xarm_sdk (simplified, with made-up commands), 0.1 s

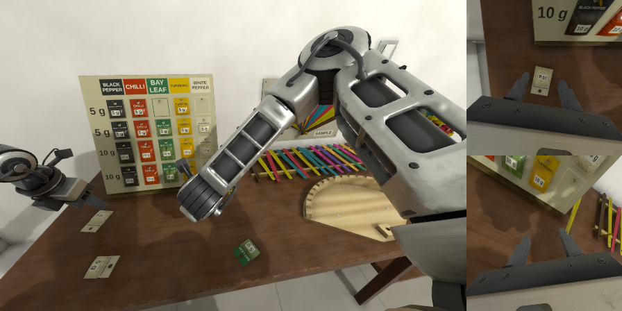R 454 -99 75, 67 -17 -72, 29 -83 47, 58. L 569 216 64, 30 -16 -94, -47 -88 0, 58. Base. Camera 122 -37 421, 77 -35 -53, -41 -91 0
right.set_servo_cartesian([453.8, -99.1, 74.8, 146.8, -30.7, 37.5])
right.set_gripper_position(445)
left.set_servo_cartesian([568.5, 215.9, 64.4, -179.8, -20.1, -28.3])
left.set_gripper_position(446)
base.move(0.0, 0.0, 0.0)

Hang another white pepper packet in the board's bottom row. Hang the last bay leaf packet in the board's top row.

right.set_servo_cartesian([409.7, -117.4, 71.5, 151.7, -13.5, 52.3])
left.set_servo_cartesian([568.5, 215.9, 59.4, -179.7, -20.1, -28.3])
